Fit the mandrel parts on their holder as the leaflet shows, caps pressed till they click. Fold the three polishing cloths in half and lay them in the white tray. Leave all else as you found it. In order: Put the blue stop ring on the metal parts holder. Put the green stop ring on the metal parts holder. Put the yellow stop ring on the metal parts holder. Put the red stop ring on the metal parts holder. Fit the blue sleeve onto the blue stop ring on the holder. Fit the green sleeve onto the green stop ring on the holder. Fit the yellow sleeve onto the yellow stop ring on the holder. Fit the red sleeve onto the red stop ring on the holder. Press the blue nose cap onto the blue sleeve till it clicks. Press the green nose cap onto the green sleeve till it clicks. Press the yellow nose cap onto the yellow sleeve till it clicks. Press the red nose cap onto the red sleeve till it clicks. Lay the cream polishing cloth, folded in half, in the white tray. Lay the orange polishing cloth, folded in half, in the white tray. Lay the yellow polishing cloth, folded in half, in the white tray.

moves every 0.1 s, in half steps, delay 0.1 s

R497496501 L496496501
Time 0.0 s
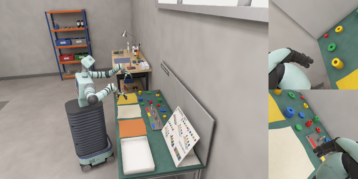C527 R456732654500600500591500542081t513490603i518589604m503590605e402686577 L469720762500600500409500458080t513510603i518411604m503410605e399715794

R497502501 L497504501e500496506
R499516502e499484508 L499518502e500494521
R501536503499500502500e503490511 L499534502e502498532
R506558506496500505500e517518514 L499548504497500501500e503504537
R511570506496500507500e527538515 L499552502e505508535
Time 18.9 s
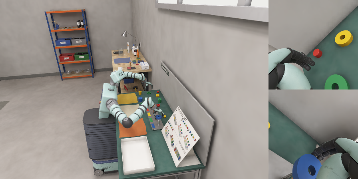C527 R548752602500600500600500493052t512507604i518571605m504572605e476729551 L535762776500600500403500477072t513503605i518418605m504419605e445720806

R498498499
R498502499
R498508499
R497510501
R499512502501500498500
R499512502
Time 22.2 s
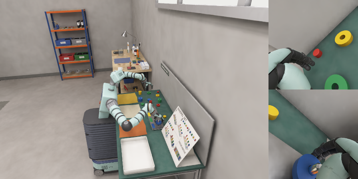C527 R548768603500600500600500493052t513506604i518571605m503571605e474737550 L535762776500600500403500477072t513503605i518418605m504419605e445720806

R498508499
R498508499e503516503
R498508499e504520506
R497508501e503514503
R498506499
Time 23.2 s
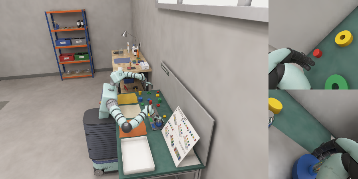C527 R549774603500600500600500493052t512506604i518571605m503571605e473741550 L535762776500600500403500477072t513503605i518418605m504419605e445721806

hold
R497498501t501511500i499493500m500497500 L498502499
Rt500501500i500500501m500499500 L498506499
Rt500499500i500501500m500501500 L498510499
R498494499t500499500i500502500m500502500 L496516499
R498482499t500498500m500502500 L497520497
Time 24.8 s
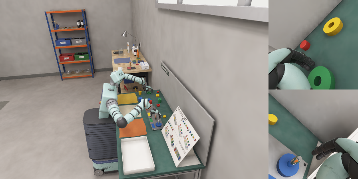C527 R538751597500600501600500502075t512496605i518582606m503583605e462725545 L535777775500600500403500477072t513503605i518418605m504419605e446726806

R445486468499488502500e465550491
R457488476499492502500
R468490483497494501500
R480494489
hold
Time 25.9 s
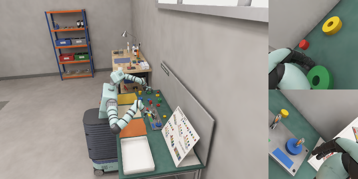C527 R523748589500600500599500513075t512496605i518582606m503583605e451737542 L535778775500600500403500477072t513503605i518418605m504419605e446727806

hold
hold
hold
Lt500496500i500505500m500505500
hold
Lt500496500i500505500m500505500
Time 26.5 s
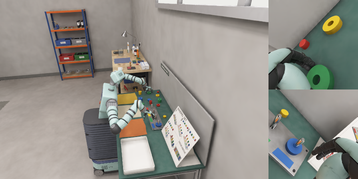C527 R524748589500600500599500513075t512496605i518582606m503583605e451737542 L535778776500600500403500477068t513501605i518421605m504421605e446727806

Lt500496500i500505500m500505500
Lt500496500i500505500m500505500
Lt500496500i500505500m500505500
Lt500496500i500505500m500505500
Lt500496500i500505500m500505500
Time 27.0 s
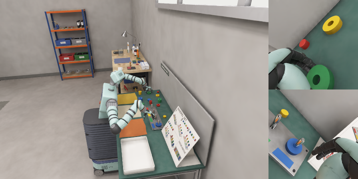C527 R524748589500600500599500513075t512496605i518582606m503583605e451737542 L535778776500600500403500477055t513495605i518428605m504428605e446727806

Lt500496500i500505500m500505500
Lt500496500i501500500m500505500
Lt499500500i500501500m499500500
Lt500493500i500505500m500502500
Lt501485499i499510499m500504499
Lt501480497i499513498m500506498
Lm500506498
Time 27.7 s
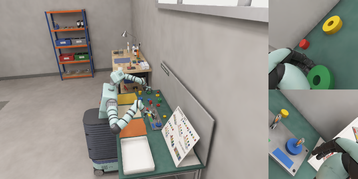C527 R524748589500600500599500513075t512496605i518582606m503583605e451737542 L535778776500600500403500477047t513492605i518432605m503433605e446727806

Lt501480497i500514498m500508499
hold
Lm501507499
hold
L498488499
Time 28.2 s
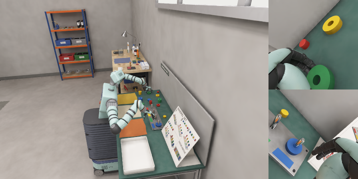C527 R524748589500600500599500513075t512496605i518582606m503583605e451737542 L535778776500600500403500477046t513492604i518432605m503433605e446727806

L498476499
L498460499
L499442497
L499438485500502500500
L498444466502508501500
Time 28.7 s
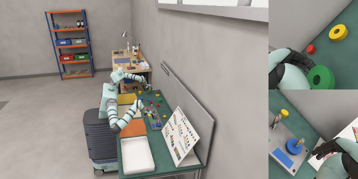C527 R523748589500600500599500513075t512496605i518582606m503583605e451737542 L535768775500600500403500477046t513492604i518432605m504433605e446724806

L501458444500514500500
L505472426500518500500
L506480418500520500500
L502484415500522500500
L502486415500522500500
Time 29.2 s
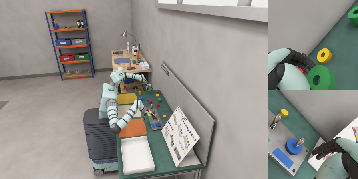C527 R524748589499600500599501513075t512496605i518582606m503583605e451737542 L536760757500600500400500492046t513492604i518432605m504433605e453723803

L502484415498520499500
L502484415498520499500
L504486415500522500500
L504484415500522500500
L502484416500520500500
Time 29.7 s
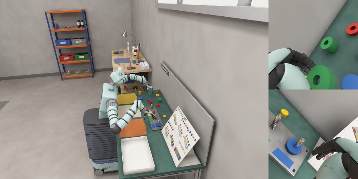C527 R524748589499600500599501513075t512496605i518582606m503583605e451737542 L537757733500600501401500512046t513492604i518432605m504433605e467726796

L502484416498520499500
L504484415498522499500
L504486415498522499500
L502486416500520500500
L502486416500520500500
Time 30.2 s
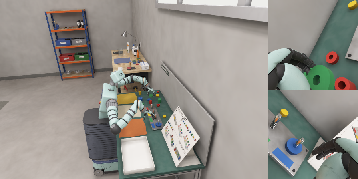C527 R524748589499600500599501513075t512496605i518582606m503583605e451737542 L538753710500600501405499532046t513492604i518432605m504433605e481726783

L504488415498522499500
L504490415499520497500
L504492415499514497500
L504494415498510499500
L506496416498510499500
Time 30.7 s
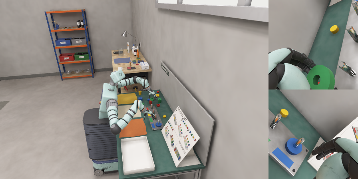C527 R524748589499600500599501513075t512496605i518582606m503583605e451737542 L539751686500600501412499547046t513492604i518432605m504433605e492725766

L506496418499510497500
L506498418499508497500
L506500416498508499500
L506500416498510499500
L508500416499510497500
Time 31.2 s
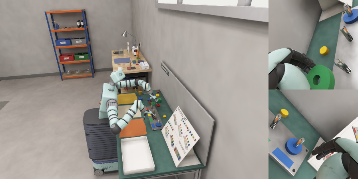C527 R524748589499600500599501513075t512496605i518582606m503583605e451737542 L541752662499600501416499555046t513492604i518432605m504433605e499724746

L508500418499510497500
L506500418498508499500
L506500416498508499500
L506500422499508497500
L505500432499508497500
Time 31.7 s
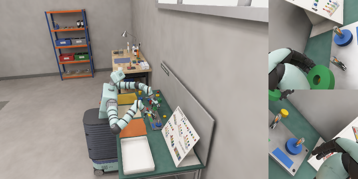C527 R524748589499600500599501513075t512496605i518582606m503583605e451737542 L543753638499600501422498562046t513492604i518432605m504433605e499724722

L505500447499506497500t502480497i498514498
L504498461497504497500
L503496478
hold
L497496501
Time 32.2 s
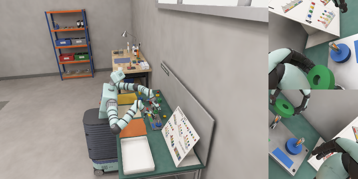C527 R524748589499600500599501513075t512496605i518582606m503583605e451737542 L545753626500600501425499566046t514492604i517432605m503433605e496723708

hold
hold
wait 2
L498496506
Lt500480497
hold
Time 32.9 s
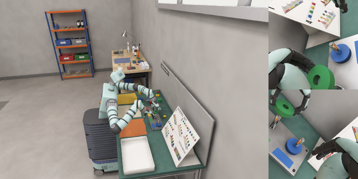C527 R524748589500600500599500513075t512496605i518582606m503583605e451737542 L545753626500600500424500565046t514492604i517432605m503433605e496723708

hold
L496500501
L496506501500502500500
L497510503
L497514503t499480497
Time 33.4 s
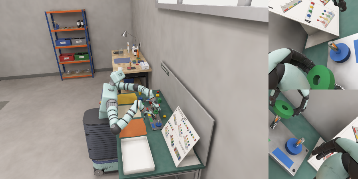C527 R524748589500600500599500513075t512496605i518582606m503583605e451737542 L545755626500600500425500566046t514492604i517432605m503433605e496724708

L497512503
L497508503
hold
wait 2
L497498501
L497502501
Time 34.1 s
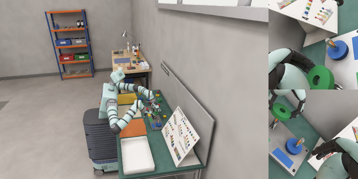C527 R524748589500600500599500513075t512496605i518582606m503583605e451737542 L545758627500600500425500566046t512492604i517432605m503433605e496726709

L496506501
L495508503
L497508503
L499506504
L497506503
